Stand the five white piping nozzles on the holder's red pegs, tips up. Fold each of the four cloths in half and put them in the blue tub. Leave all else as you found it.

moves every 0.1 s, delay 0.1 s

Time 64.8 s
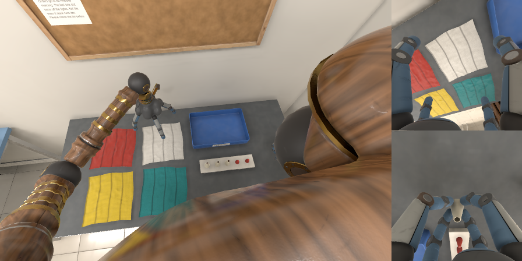C564 R624738328500600500436500423026t500476678i524500679m500523679r479500679e612640228 L446697363500600500589500546196t500610679i610500679m500390679r390500679e390641277 E472564

R466482495e493501492
R461492494e491503494
R458498493e490505495
R458500493e490505495
R459500493500499501500e490505497
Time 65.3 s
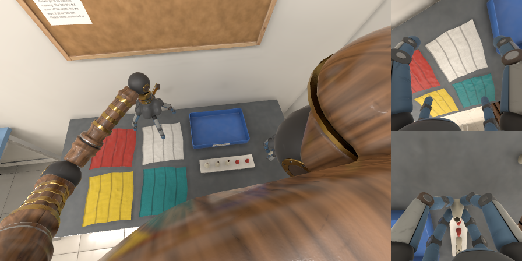C564 R607730326501600500436500423026t500476678i524500679m500523679r479500679e608640223 L446697363500600500589500546196t500610679i610500679m500390679r390500679e390641277 E472564

R459499493e490506497
R459499493
R459500493
R459500493
R459500493500500500500
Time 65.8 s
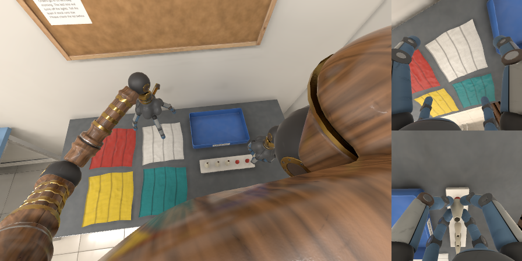C564 R584730323500600500436500423026t500476678i524500679m500523679r479500679e604643221 L447697363500600500589500546196t500610679i610500679m500390679r390500679e390641277 E472564

R462502494
R467505495e490508503
R477511496
R487515496
R493514498
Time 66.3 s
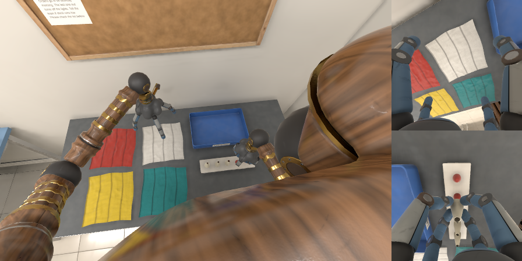C564 R566733320501600500436501423026t500476678i524500679m500523679r479500679e599646223 L447697363500600500589500546196t500610679i610500679m500390679r390500679e391641277 E472564

R498509499
R500504499
R500501498
hold
hold
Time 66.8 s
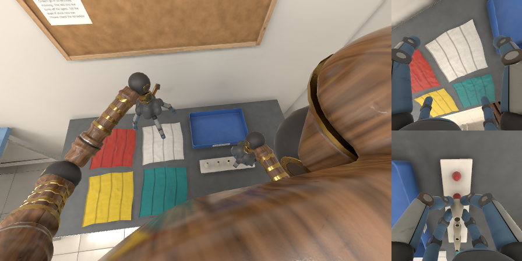C564 R564738320500600500436500423026t500476678i524500679m500523679r479500679e599647224 L447697363500600500589500546196t500610679i610500679m500390679r390500679e390641277 E472564

hold
R500500499r509499495
R500501499
R499503499
R499505499
R499505499
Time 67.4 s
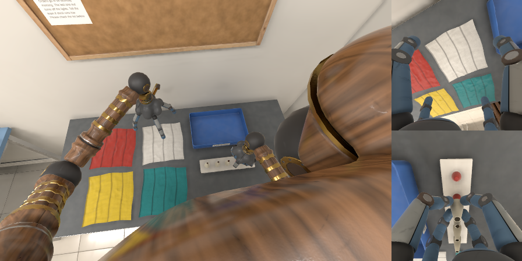C564 R564739320500600500436500423026t500476678i524500679m500522678r479499679e599647224 L447697363500600500589500546196t500610679i610500679m500390679r390500679e391641277 E472564

R499505499
R500505499
R500505499
R500504499
R499504499
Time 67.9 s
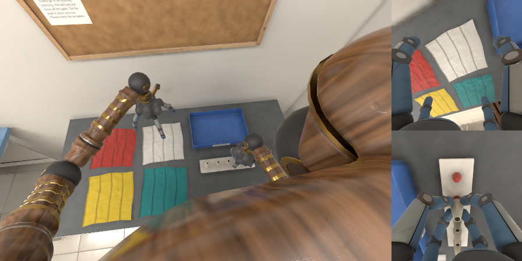C564 R564742320500600500436500423026t500476678i524500679m500522678r479499679e598648224 L447697363500600500589500546196t500610679i610500679m500390679r390500679e391641277 E472564

R499505498
R500505498
R500505499
R500505499t500506497r508500496
R499505499
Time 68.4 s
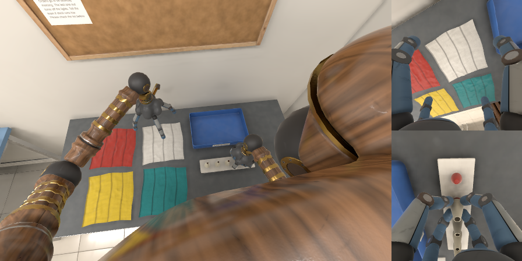C564 R564745320500600500436500423026t500476678i524500679m500522678r479499679e598648225 L447697363500600500589500546196t500610679i610500679m500390679r390500679e391641277 E472564

R499505499
R500504499
R500504499
R500503499
hold
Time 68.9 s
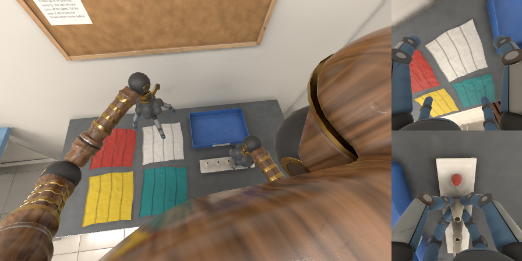C564 R564748320500600500436500423026t500476678i524500679m500522678r479500679e598649226 L447697363500600500589500546196t500610679i610500679m500390679r390500679e391641277 E472564

R499500499
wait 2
Rt500505498i492501496m501494497r507500497
Rt500502499i497500498m500497499r503500499
Rt500499500i501500500m500501500r499500500
Rt500499500i501500500
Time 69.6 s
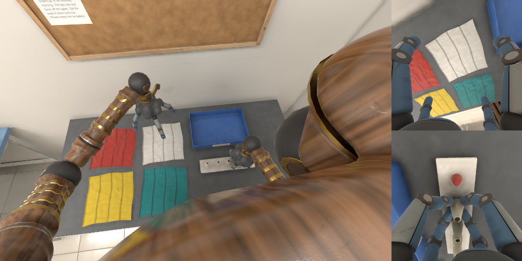C564 R564748320500600500436500423027t500476678i524500679m500523679r478500679e598649226 L447697363500600500589500546196t500610679i610500679m500390679r390500679e391641277 E472564

Rt500498500i502500500m500502500r498500500
Rt500498500i502500500m500502500r498500500
Rt500496500i504500500m500505500r495500500
Rt500490500i509500500m500511500r488500500
Ri509500500m500511500r488500500
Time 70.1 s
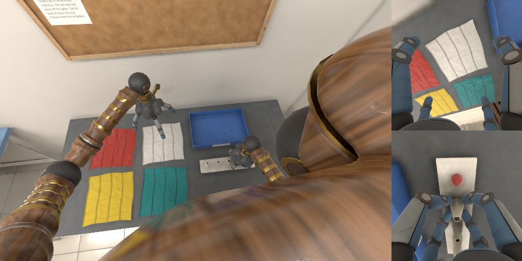C564 R564748320500600500436500423033t500473679i527500679m500526679r475500679e598649226 L447697363500600500589500546196t500610679i610500679m500390679r390500679e391641277 E472564

Ri507500500
hold
Rt500499500
hold
hold
R500495499
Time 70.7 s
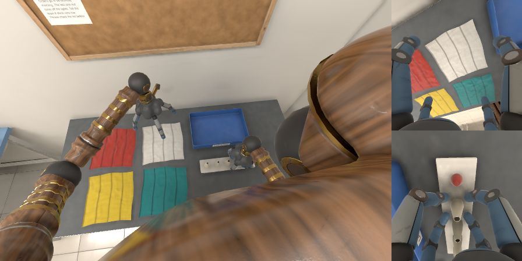C564 R564748320500600500436500423053t500464679i536500679m500537679r463500679e598649226 L447697363500600500589500546196t500610679i610500679m500390679r390500679e391641277 E472564

R500490499e498500497
R500483499
R500477498
R502469497
R507466494
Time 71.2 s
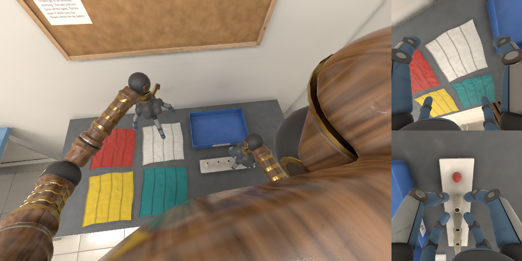C564 R564740320500600500436500423054t500464679i536500679m500537679r463500679e598648224 L447697363500600500589500546196t500610679i610500679m500390679r390500679e391641277 E472564

R519474488
R531485482e510481479
R537493478e509478476
R539498477
R538499477
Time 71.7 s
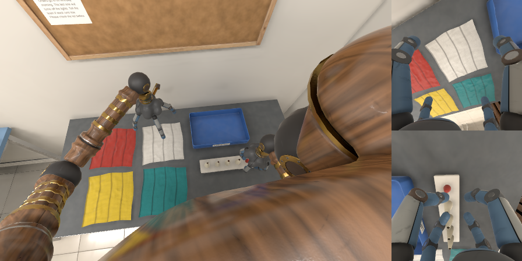C564 R578730312500600500436500423054t500464679i536500679m500537679r463500679e603638215 L447697363500600500589500546196t500610679i610500679m500390679r390500679e390641277 E472564

R538499478e505478479
R539500478e488487476
R539500477e484490477
R538499477e480494479
R538499477e486492483
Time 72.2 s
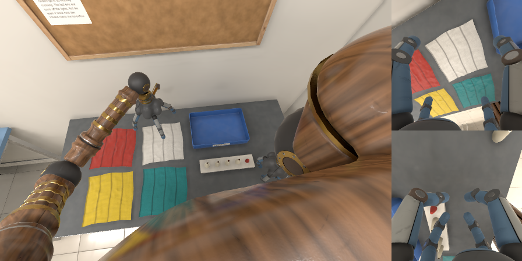C564 R600730301500600500436500423054t500464679i536500679m500537679r463500679e602628202 L446697363500600500589500546196t500610679i610500679m500390679r390500679e390641277 E472564

R538500477e497487487
R539500477e502485489
R539500478e490496490
R539499477e489498491
R538499477e499492493
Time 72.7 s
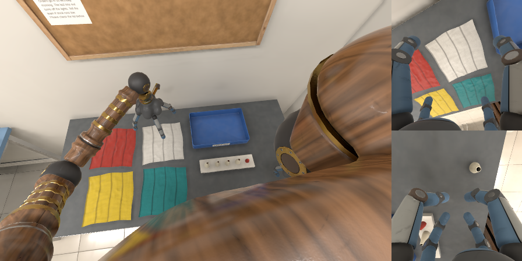C564 R621730289500600500436500423054t500464679i536500679m500537679r463500679e597623195 L446697363500600500589500546196t500610679i610500679m500390679r390500679e390641277 E472564

R537500478e507488496
R532506481e507492499
R525512485500500500500e505498502
R516516490
R507517495
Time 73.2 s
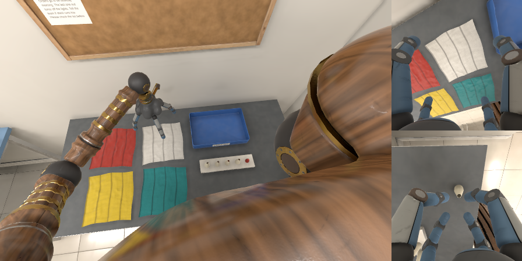C564 R638734280499600500436500423054t500464679i536500679m500537679r463500679e599619193 L446697363500600500589500546196t500610679i610500679m500390679r390500679e390641277 E472564

R502514497
R499509498
R499504499
hold
hold
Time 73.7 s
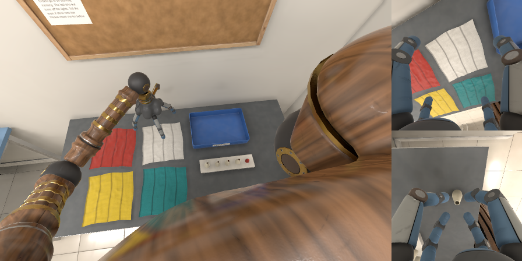C564 R639739279499600500436500423054t500464679i536500679m500537679r463500679e599621195 L446697363500600500589500546196t500610679i610500679m500390679r390500679e390641277 E472564

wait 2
R499501498
R499504498
R500509499
R500513499
R500515499
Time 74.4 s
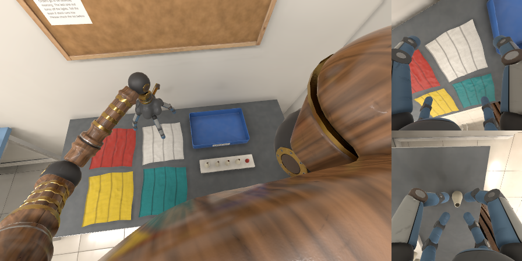C564 R639742279499600500436500423054t500464679i536500679m500537679r463500679e599622196 L446697363500600500589500546196t500610679i610500679m500390679r390500679e390641277 E472564

R500515498e496509505
R500515498
R500514499
R500511499500500499500
R500508499
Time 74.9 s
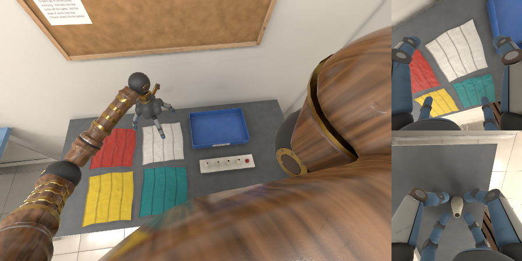C564 R639751279500600500436500423054t500464679i536500679m500537679r463500679e599627199 L446697363500600500589500546196t500610679i610500679m500390679r390500679e390641277 E472564

R500506498
R500504498
hold
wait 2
Rt500504500i495500500m500495500r506500500
hold
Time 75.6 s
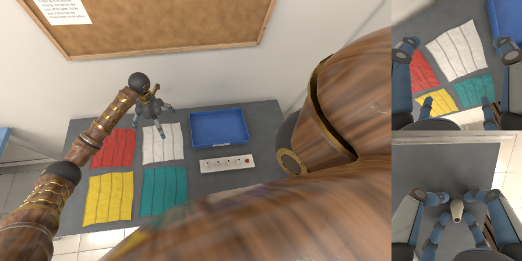C564 R639753279500600500436500423054t500464679i536500679m500537679r463500679e599628200 L446697363500600500589500546196t500610679i610500679m500390679r390500679e390641277 E472564

Rt500504500i495500500m500495500r506500500
Rt500504500i495500500m500495500r506500500
Rt500504500i495500500m500495500r506500500
Rt500504500i495500500m500495500r506500500
Rt500504501i495500500m500495500r506500500
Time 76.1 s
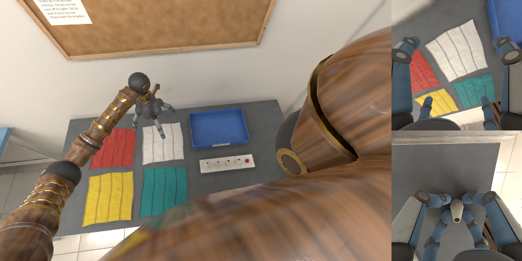C564 R639753279500600500436500423040t500470679i529500679m500530679r472500679e598628200 L446697363500600500589500546196t500610679i610500679m500390679r390500679e390641277 E472564

Rt500504501i495500500m500495500r506500500
Rt500505500i495500500m500494500r506500499
Rt500506500i497500500m500494500r504500500
Rt500506499i500500499m500499499r501500499
Rt500503498i495500497m500495497r506501497
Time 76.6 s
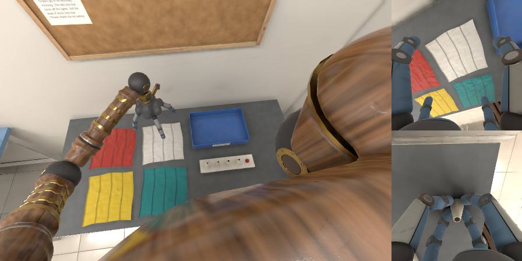C564 R639753279500600500436500423028t500476680i525500680m500524680r477499680e599628200 L446697363500600500589500546196t500610679i610500679m500390679r390500679e390641277 E472564

Rt500505496i490500495m500490495r511501494
Rt500505496i488500495m500488494r512500494
Rr511500495
Rm499490495
hold
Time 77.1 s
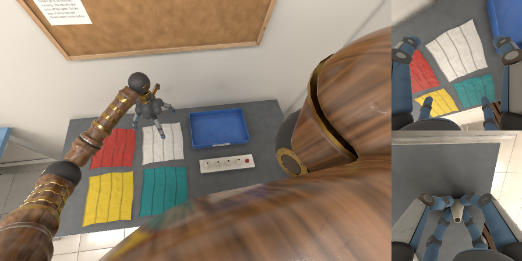C564 R639753279500600500436500423026t500477678i524500679m500523679r479499679e598628200 L446697363500600500589500546196t500610679i610500679m500390679r390500679e390641277 E472564

Ri490500496
hold
R499497499
R499493499
R500486499
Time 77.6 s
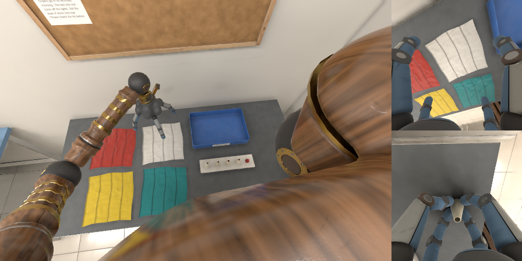C564 R639753279500600500436500423026t500477678i524500679m500523679r478499679e598628200 L446697363500600500589500546196t500610679i610500679m500390679r390500679e390641277 E472564

R500479499
R499472499e499489490
R497464500e499487488
R491463505e500488490
R482467512
